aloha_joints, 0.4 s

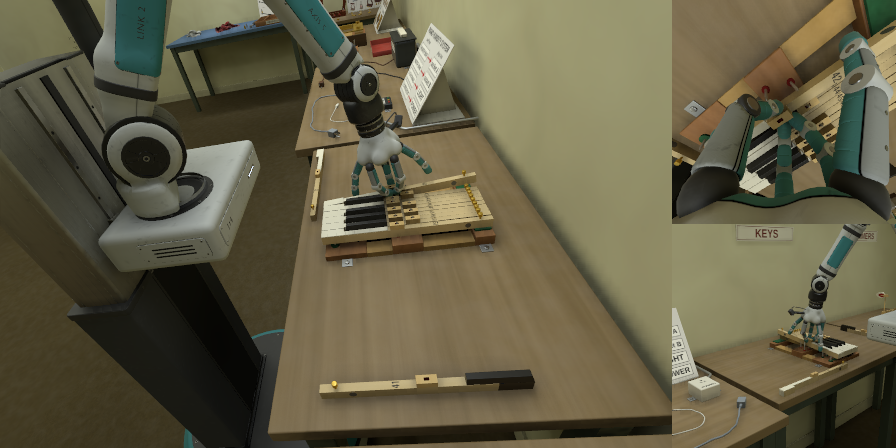R joints -25 20 130 -16 21 130, 468 167 74, 20 -1 -98, -1 -100 1, 12, tips 0 -15 146, 90 -29 145, 8 11 147, -7 11 146, -89 -29 145. Torso joints 688. Base. Camera 426 -535 537, -12 78 -61, 98 1 -17
[-0.441, 0.355, 2.263, -0.275, 0.358, 2.267, 0.08, 0.000, -0.015, 0.146, 0.090, -0.029, 0.145, 0.008, 0.011, 0.147, -0.007, 0.011, 0.146, -0.089, -0.029, 0.145, 0.688, 0.000, 0.000, 0.000]

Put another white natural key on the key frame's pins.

[-0.427, 0.312, 2.267, -0.223, 0.393, 2.176, 0.16, 0.000, -0.021, 0.145, 0.102, -0.033, 0.138, 0.012, 0.018, 0.146, -0.012, 0.017, 0.146, -0.100, -0.032, 0.139, 0.688, 0.000, 0.000, 0.000]
